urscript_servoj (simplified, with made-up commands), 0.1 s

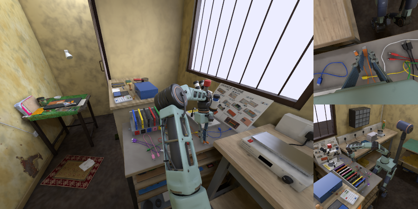R joints 3 49 -57 84 26 79 117, 383 -339 864, -30 2 -95, -2 100 3, 15. Torso joints 228. Base. Camera 7 107 1391, 83 -27 -48, -31 -95 0
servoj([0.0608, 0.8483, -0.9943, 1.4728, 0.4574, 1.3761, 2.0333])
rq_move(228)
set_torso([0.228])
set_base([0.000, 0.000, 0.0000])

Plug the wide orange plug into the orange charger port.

servoj([0.0953, 0.7811, -0.9871, 1.4149, 0.4151, 1.4908, 1.9464])
rq_move(255)
set_base([0.000, 0.000, 0.0002])
